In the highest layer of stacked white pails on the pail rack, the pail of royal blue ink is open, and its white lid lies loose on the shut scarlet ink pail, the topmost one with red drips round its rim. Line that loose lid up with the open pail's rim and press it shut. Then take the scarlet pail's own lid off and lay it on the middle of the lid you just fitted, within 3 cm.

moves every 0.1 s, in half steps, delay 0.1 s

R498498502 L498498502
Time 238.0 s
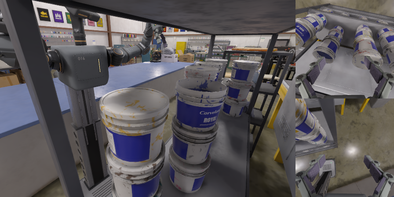C523 R405530344520589459423488437106e314489382 L524504478529589464543521588106e491511553

R498500502 L498500502e500502500
R496508501e500510498 L498506502e500508500
R496516501e499522496 L496516501e502520498
R498528502e500532498 L496528501e500530500
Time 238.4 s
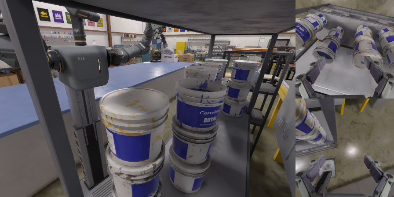C523 R405531344520589459423488437106e315488382 L524505479529589464543521588106e491511553

R498536500e500538502 L496538501e500538500
R498546502e500550498 L498546502e509556495
R496554501e498570486 L497554504e543592468
R496564501e498588471 L497564504e558608454
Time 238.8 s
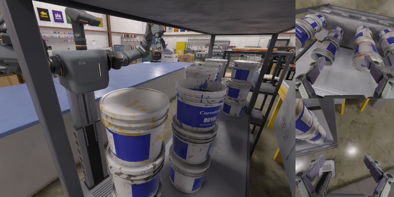C523 R405537344520589459423488437106e314495382 L524512478529589465543521588106e491518553

R498564502e499580480 L498564502e542596464
R498560500e500568490 L498562500e517572484
R496558501e500560498 L498560502e505560497
R493554503e500554500 L495558505e500556500
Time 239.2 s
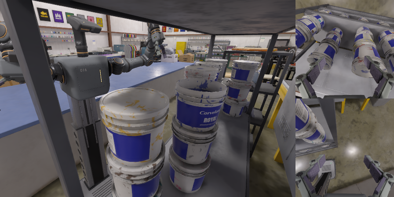C523 R405550343520589459423488437106e314511378 L524524478529589465543521588106e498536548

R495554503e501550504 L495556507e498556502
R496556501e500558498 L495558505e502558498
R498558502e501560496 L497560504e503560496
R498558500e501562494 L498560502e503560496
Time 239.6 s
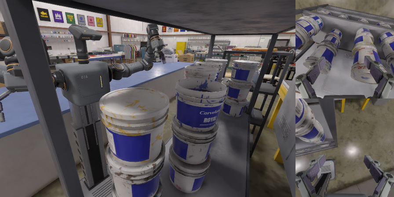C523 R405558344520589459423488437106e314519379 L524532479529589465543520588106e498544548

R498558500e500558498 L498560502e502558498
R498554502e501548506 L497556504e497554504
R497554504e501548506 L497554504e497554504
R495554503e501550504 L497556506e498554502
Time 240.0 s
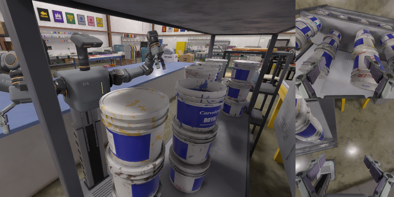C523 R405569344520589459423488437106e314531379 L524544478529589465543520588106e498556548

R498558502e501564494 L497560504e503560496
R498558500e501564494 L498560502e505560497
R498558500e500558498 L498558500e502558498
R498558500e500558498 L498558502e502558498
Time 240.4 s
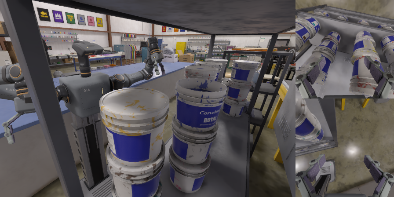C523 R405578344520589459423488437106e314539378 L524553478529589465543520588106e498564548

R498554502e499552504 L495556503e498554502
R497554504e499552504 L495556505e498554502
R496554501e500554500 L497558504e500556500
R498556502e500558498 L498558502e502558498
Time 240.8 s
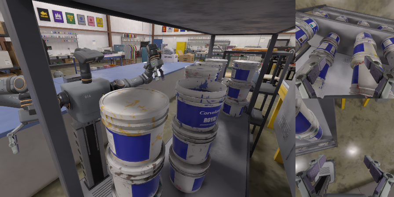C523 R405588344520589459423488437106e314548379 L524562478529589465543520588106e498574548

R498558500e500558498 L498558502e502558498
R498558500e500556500 L498558502e500556500
R498552502e501546508 L497554504e490546511
R497544504e503528523 L497546504e452510539
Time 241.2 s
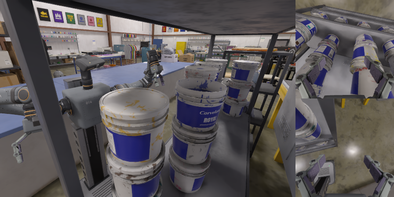C523 R405598344520589459423488437106e314558379 L524572478529589465543520588106e498584548

R497534504e502516525 L497536504e443492544
R496526501e502514514 L497524504e459492530
R498516502e501512504 L496514501e484504510
hold
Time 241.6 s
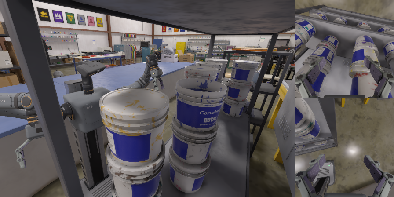C523 R405604344520589459423488437106e314563382 L524579479529589465543521588106e490586554

hold
hold
hold
R496498501
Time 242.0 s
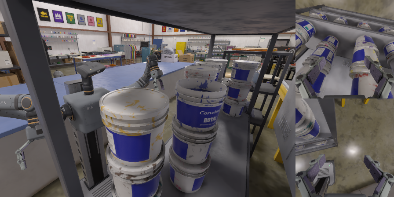C523 R405605344520589459423488437106e314563382 L524579478529589465543521588106e491586554

hold
L500498498498500500460
L505492493495496495460
L512486488489490490460
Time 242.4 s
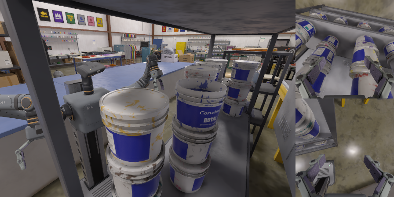C523 R405605344520589459423488437106e314564382 L524579478529589464543521588105e491586553

L521476481482484485460
L527468472474478482460e530532478
L533460467469476479460e534534475
L534454465465474476460e551546455
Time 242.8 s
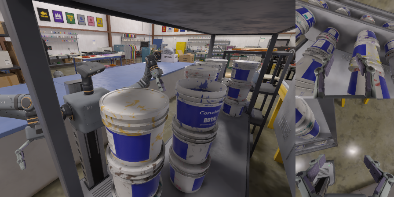C523 R405605344520589459423488437106e314564382 L528576475540582458537527589062e493588552

L534452465465474476466e560550440
L534450465465472476500e558546436
L535452467465472476500e547534442
L537454467467470477500e541530444
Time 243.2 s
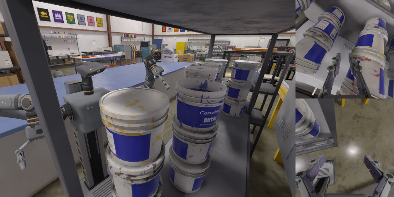C523 R405605344520589459423488437106e314564382 L535568469557566451527541587024e502596544

L537454471467470479500e540532437
L537456471467470479500e542534425
L537456471467470479500e539540417
L536458473467470477500e538542409
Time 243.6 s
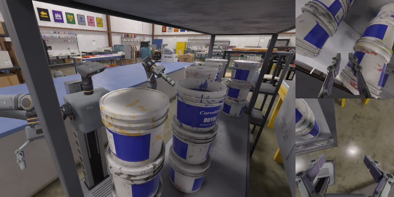C523 R405605344520589459423488437106e314564382 L541560464573548452519554582024e509602533

L534456475467470477500
L532456477465472478500
L528454478465472480500
L525452482463472480500
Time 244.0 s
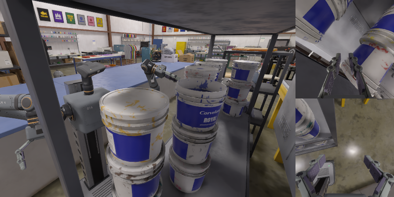C523 R405605344520589459423488437106e314564382 L548553459586528457513568572024e515609516

L521450485463472480500
L516450488462470482500
L513450494464470484500
L510450500463468488500
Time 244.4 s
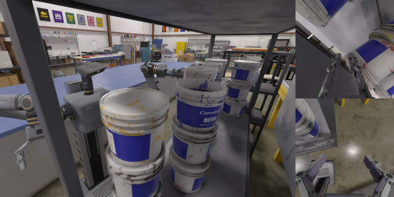C523 R405605344520589459423488437106e314564382 L552544456594510468511581557024e517614496

L507450505465466491500
L505450509467464493500
L502452510468462495500
L502454512470460499500
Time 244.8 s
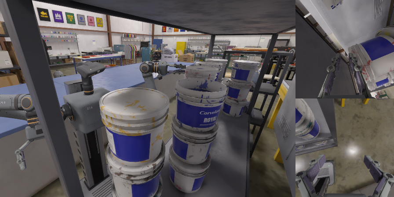C523 R405605344520589459423488437106e314564382 L553536457599501485506591541024e513615472

L502456512472458500500
L502458512475456502500
L504460513476456500500
L508460513478456501500
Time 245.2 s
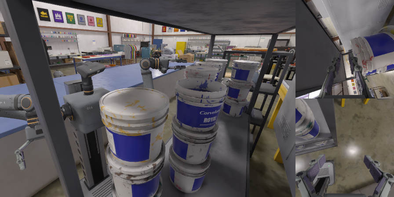C523 R405605343520589459423488437106e314564382 L554529458600501509497597525024e504610453

R499498504 L512462514476456496500
L514464514477456494500
L516466515479458491500
L516468513481460489500
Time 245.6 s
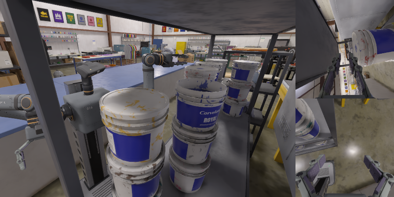C523 R405605344520589459423488437106e314563382 L556523460594503534494599510024e498602446

L513474510486468488500
L509480507490478488500
L503488507495488493500
hold
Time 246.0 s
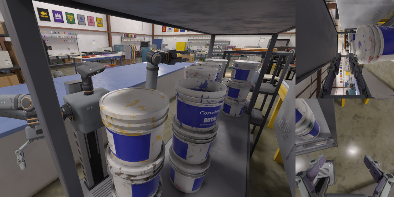C523 R405605344520589459423488437106e314563382 L558519461586500550499600501024e497598444

hold
hold
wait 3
L501498506
L501498508
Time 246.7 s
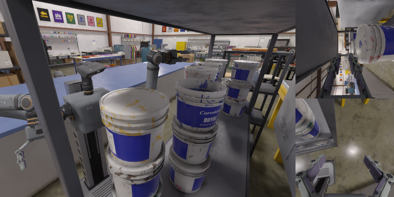C523 R405605344520589459423488437106e314563382 L558518461586500551500600500024e497597444

hold
hold
hold
hold
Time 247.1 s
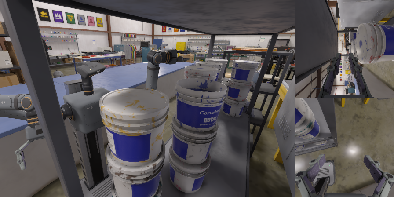C523 R405605344520589459423488437106e314563382 L558518462586500551500600500024e497597445

L505514507495500505518
L510532514492500513500
L519556521486500524500
L524570526481500530500
L528576527479500533500
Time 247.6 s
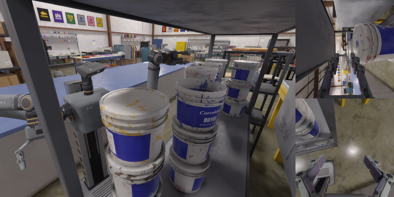C523 R405605344520589459423488437106e314564382 L560523463586507551494600497040e499598446

L527574524481500531500
L521562521484500526500
L514548516489500521500
L508536511
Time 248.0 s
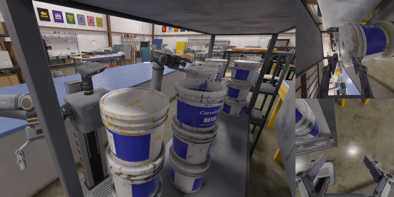C523 R405605344520589459423488437106e314564382 L564535467582528549476596486042e503598451

L505528509497500508500
L505526507
L503522507
L496516501
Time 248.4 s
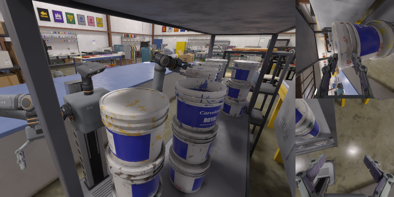C523 R405605344520589459423488437106e314564382 L566541468581534548471594483042e505600454

L488508496
L481504491
L483500491
L489492494
